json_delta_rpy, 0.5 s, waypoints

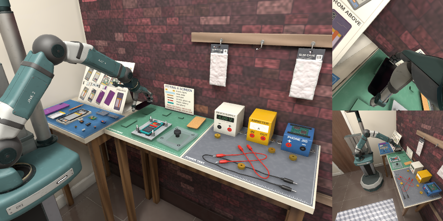R 25 664 62, 0 2 -100, -2 100 2, 96, tips 16 -22 117, 21 115 119, 4 115 121. Base. Camera 785 -136 533, -54 73 -42, 81 58 -4

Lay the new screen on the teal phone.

{"arm": {"position": {"x": 6.5, "y": -97.0, "z": -0.1}, "rotation": {"roll": -0.3, "pitch": -0.2, "yaw": -0.1}, "thumb": {"thumb_x": -2.0, "thumb_y": 1.0, "thumb_z": 0.0}, "index": {"index_x": 0.0, "index_y": -1.9, "index_z": 0.8}, "middle": {"middle_x": 0.0, "middle_y": -2.4, "middle_z": 0.7}}, "base": {"forward": -0.1, "left": 0.0, "turn_left": 0.0}}
